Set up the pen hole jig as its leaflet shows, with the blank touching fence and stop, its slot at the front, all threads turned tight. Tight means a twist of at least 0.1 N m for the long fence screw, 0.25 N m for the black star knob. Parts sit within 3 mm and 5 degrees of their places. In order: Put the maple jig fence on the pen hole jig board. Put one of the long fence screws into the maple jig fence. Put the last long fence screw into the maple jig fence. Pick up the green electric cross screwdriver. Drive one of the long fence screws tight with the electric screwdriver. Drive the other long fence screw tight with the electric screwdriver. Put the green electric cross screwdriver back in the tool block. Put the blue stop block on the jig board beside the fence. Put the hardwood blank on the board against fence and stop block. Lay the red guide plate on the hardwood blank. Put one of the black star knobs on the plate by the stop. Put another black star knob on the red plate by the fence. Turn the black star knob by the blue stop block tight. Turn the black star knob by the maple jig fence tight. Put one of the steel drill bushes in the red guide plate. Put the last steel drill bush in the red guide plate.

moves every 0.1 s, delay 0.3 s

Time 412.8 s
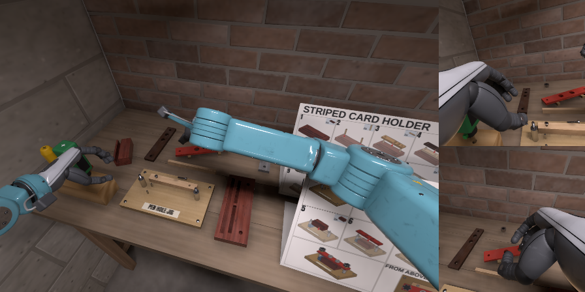C544 R477590360444579525539498592009t517529607i517564608m507543573e563568303 L428599333552575542522536409035t515478624i521429625m504428625e395600224 E500545

R508495484505482503500
R507499482505482503500
R507502479505482503500
R507504474505482504500e530502489
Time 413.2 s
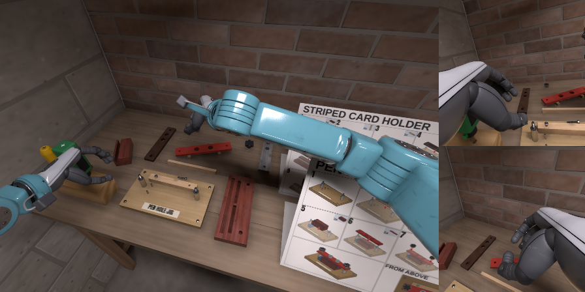C544 R480582356436575515512490599010t517529606i518565608m507544575e577565302 L428599333552575542522536409035t515478624i521429625m504428625e395599224 E500545

R507507467504482504500
R507511459504483504500
R505516453503486503500
R503518451502490502500
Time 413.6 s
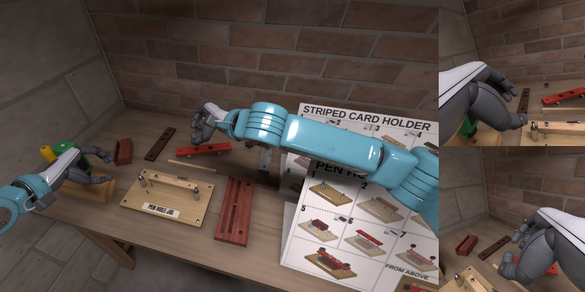C544 R483583344430571503487483598010t517529606i518565608m507544575e589566297 L427599333552575542522536409035t515478624i521429625m504428625e395599224 E500545

R502517458501494501500
R501513470500497501500
R500507483e503506494
R499503493
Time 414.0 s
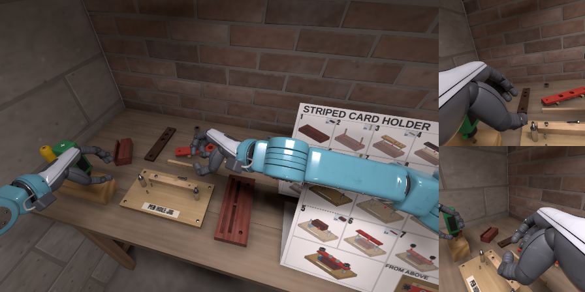C544 R484590325428569495473478594010t517529606i518565608m507544575e597574289 L427599333552575542522536409035t515478624i521429625m504428625e395599224 E500545

hold
hold
hold
B500501498
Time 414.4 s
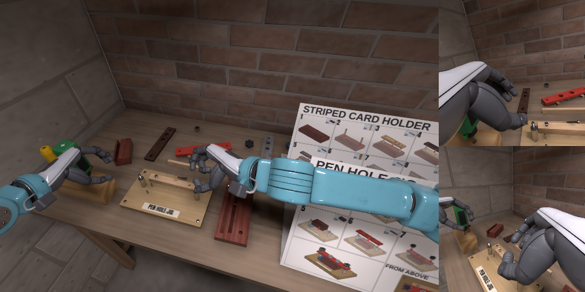C544 R484592320427568494472479594010t517529606i518565608m507544575e598575287 L428599333552575542522536409035t515478624i521429625m504428625e395599224 E500545

B502506488
B504514472
B507522455
B509527444
B509529441
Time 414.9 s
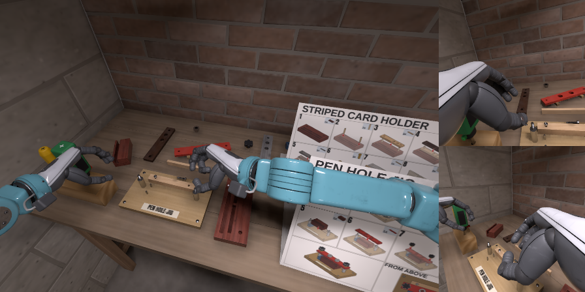C544 R484592320427568494472479594010t517529606i518565608m507544575e597575288 L427599333552575542522536409035t515478624i521429625m504428625e395599224 E500545

B508526446
B507521456
B504513472
hold
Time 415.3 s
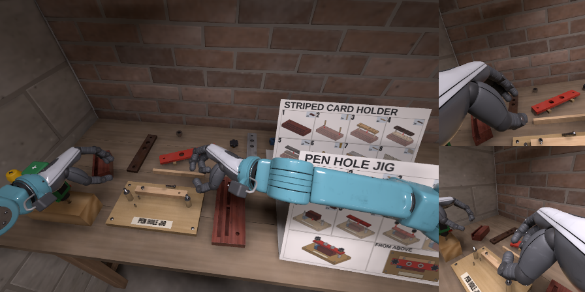C544 R484592320427568494472479594010t517529606i518565608m507544575e598575287 L428599333552575542522536409035t515478624i521429625m504428625e395599224 E500545

hold
B500500500
Lt500502501i500497501m500502499
Lt500510502i499488502m501513491
